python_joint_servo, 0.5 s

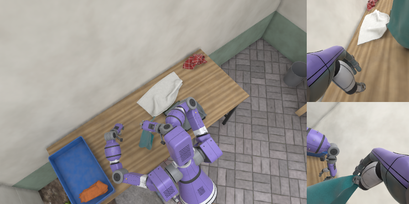R joints 133 17 -58 123 62 -99 52, 413 65 483, 48 0 -88, 67 65 37, 0, tips 18 44 122, 22 60 126, 4 58 126, -13 52 122. L joints 84 42 -45 80 79 -71 -28, 606 198 161, 1 -2 -100, -62 79 -2, 31, tips 15 -24 124, 21 -69 126, 4 -69 126, -12 -70 121. Torso joints 424. Base. Camera -87 275 1983, 37 -22 -90, -59 -80 -5
right.servo_j([2.314, 0.305, -1.012, 2.149, 1.083, -1.735, 0.903])
right.gripper.move(0.000)
right.move_thumb(0.018, 0.044, 0.122)
right.move_index(0.022, 0.060, 0.126)
right.move_middle(0.004, 0.058, 0.126)
right.move_ring(-0.013, 0.052, 0.122)
left.servo_j([1.463, 0.735, -0.786, 1.395, 1.386, -1.239, -0.486])
left.gripper.move(0.031)
left.move_thumb(0.015, -0.024, 0.124)
left.move_index(0.021, -0.069, 0.126)
left.move_middle(0.004, -0.069, 0.126)
left.move_ring(-0.012, -0.070, 0.121)
torso.move(0.424)
base.move(0.000, 0.000, 0.000)

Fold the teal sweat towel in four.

right.servo_j([2.307, 0.307, -1.016, 2.153, 1.079, -1.732, 0.905])
right.move_thumb(0.020, 0.075, 0.103)
right.move_index(0.019, 0.035, 0.115)
right.move_middle(0.005, 0.045, 0.119)
left.servo_j([1.490, 0.596, -0.857, 1.372, 1.250, -1.146, -0.318])
left.move_thumb(0.015, -0.024, 0.125)
left.move_middle(0.004, -0.070, 0.125)
torso.move(0.426)
